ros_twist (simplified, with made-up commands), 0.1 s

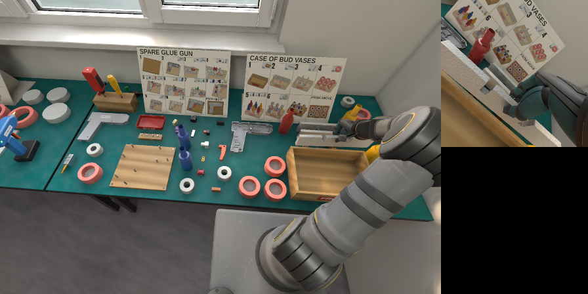R 481 -245 153, 1 0 -100, 100 -1 1, 8, tips 12 27 104, 18 47 105, 3 48 105. Base. Head 4 57. Camera 9 163 771, 54 4 -84, 7 -100 0

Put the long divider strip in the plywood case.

twist: {linear: {x: -0.226, y: 0.001, z: 0.024}, angular: {x: 0.00, y: 0.00, z: 0.00}}
gripper: {position: 0.000}
thumb: {thumb_x: 0.000, thumb_y: 0.000, thumb_z: 0.000}
index: {index_x: 0.000, index_y: 0.000, index_z: 0.000}
middle: {middle_x: 0.000, middle_y: 0.000, middle_z: 0.000}
cmd_vel: {linear: {x: 0.000, y: 0.000}, angular: {z: 0.00}}
head: {pan: 0.00, tilt: 0.00}
